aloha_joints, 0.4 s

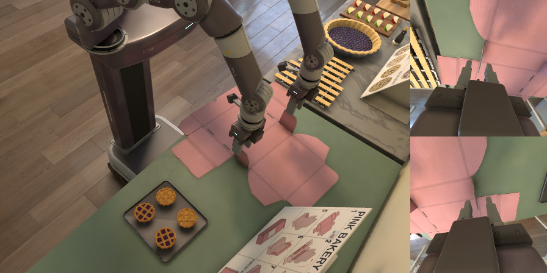R joints -12 52 17 77 0 35 21, 517 -88 99, -1 0 -100, -15 -99 0, 34. L joints -3 58 13 70 0 40 -5, 555 162 99, -1 0 -100, -14 -99 0, 32. Torso joints 782. Base. Camera 734 -599 876, -34 48 -81, 76 64 7
[-0.055, 1.005, 0.230, 1.219, -0.003, 0.692, -0.086, 0.34, -0.218, 0.911, 0.293, 1.338, -0.002, 0.605, 0.366, 0.37, 0.782, 0.000, 0.000, 0.000]

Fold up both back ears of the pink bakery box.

[-0.073, 1.074, 0.247, 1.180, -0.004, 0.639, -0.069, 0.15, -0.235, 0.997, 0.302, 1.279, 0.008, 0.565, 0.376, 0.16, 0.783, 0.000, 0.000, 0.000]
